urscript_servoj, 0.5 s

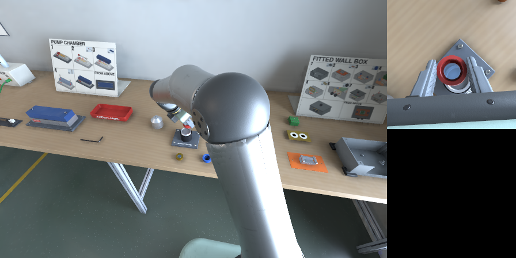R joints -45 28 -7 94 -29 57 97, 529 274 97, 36 -31 -88, -67 -75 -1, 41. Torso joints 431. Base. Head 10 46. Camera 12 163 594, 69 12 -72, 17 -99 0
servoj([-0.7895, 0.4816, -0.1248, 1.6465, -0.5142, 0.9896, 1.6938])
rq_move(160)
set_torso([0.431])
set_base([0.000, 0.000, 0.0000])
set_head([0.1681, 0.7976])

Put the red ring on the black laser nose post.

servoj([-0.9815, 0.4879, -0.2162, 1.7716, -0.7964, 0.9636, 1.9528])
rq_move(252)
